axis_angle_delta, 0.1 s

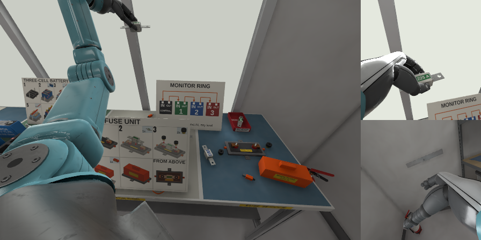R 522 -305 358, 84 31 -44, 34 -94 0, 96, tips 15 -12 123, 21 106 124, 4 106 125. L 472 669 543, 64 -30 -71, -63 -74 -26, 24, tips 15 -27 124, 21 -66 125, 4 -66 126. Base. Head 44 38. Camera 118 61 562, 57 55 -62, 69 -72 0

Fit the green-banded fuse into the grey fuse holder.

right position: 0.0 -0.1 0.0; rotation: 0.77 -0.50 0.40 0.1
left position: 0.0 -0.1 0.1; rotation: 0.73 0.66 0.18 0.1; gripper: 0.9; thumb: 0.3 -3.1 -1.2; index: -0.1 2.0 -0.7; middle: 0.0 1.1 -0.5
base: 4.0 -5.1 1.4
head: -0.1 0.0
